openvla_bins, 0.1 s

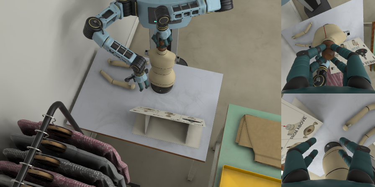R 0 -57 1797, 6 45 89, -47 -77 42, 57, tips 18 -37 131, 19 36 131, -19 36 131, -19 -37 131. L 115 -272 1634, 6 46 89, 80 51 -32, 11, tips 19 14 130, 19 -13 130, -19 -14 130, -19 13 130. Base. Camera 2531, -6 -46 -89

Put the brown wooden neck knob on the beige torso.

128 128 128 128 128 128 130 128 128 128 128 128 128 128 128 128 128 128 128 128 128 128 128 129 130 1 128 128 128 128 128 128 128 129 128 128 128 128 128 128 128
